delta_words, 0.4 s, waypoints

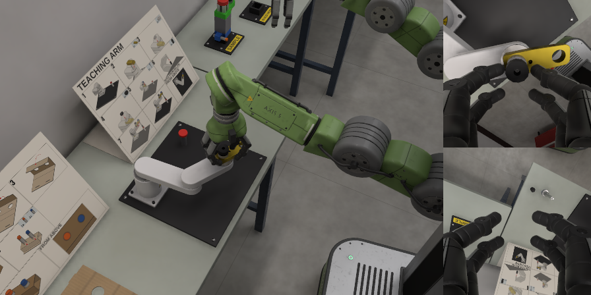R 174 842 1121, -1 100 -1, -5 -1 -100, 38, tips 18 -27 146, 18 27 147, -18 26 146, -18 -26 147. L 13 944 699, 0 100 0, 94 -1 33, 32, tips 18 24 146, 18 -24 147, -18 -24 146, -18 24 146. Base. Camera 1155, 0 80 61, 100 0 0

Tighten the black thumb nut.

R right 0 tipaway 0 open 1i500501500m500500500r500500500 L left 2 near 1 cw 5 close 12t500494500i500507500m500506500r500494500 B500500500
